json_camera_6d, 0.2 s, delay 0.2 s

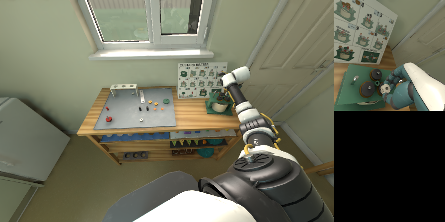R 437 -126 793, 0 68 73, 58 -60 55, 11, tips 14 31 124, 24 60 126, 6 55 125, -10 43 56, -22 42 51. Base. Head -25 48. Camera 1542, 0 -67 -74
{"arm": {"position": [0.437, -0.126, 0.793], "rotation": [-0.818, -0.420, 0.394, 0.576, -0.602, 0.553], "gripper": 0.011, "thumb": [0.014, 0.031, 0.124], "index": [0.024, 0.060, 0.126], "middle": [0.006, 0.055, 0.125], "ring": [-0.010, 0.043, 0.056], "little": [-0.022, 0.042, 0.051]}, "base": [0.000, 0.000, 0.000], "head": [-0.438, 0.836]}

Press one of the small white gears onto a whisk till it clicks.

{"arm": {"position": [0.462, -0.125, 0.808], "rotation": [-0.761, -0.468, 0.448, 0.648, -0.562, 0.514], "gripper": 0.000, "thumb": [0.017, 0.049, 0.119], "index": [0.022, 0.049, 0.122], "middle": [0.005, 0.049, 0.122], "ring": [-0.010, 0.043, 0.056], "little": [-0.022, 0.042, 0.050]}, "base": [0.000, 0.000, 0.000], "head": [-0.438, 0.836]}
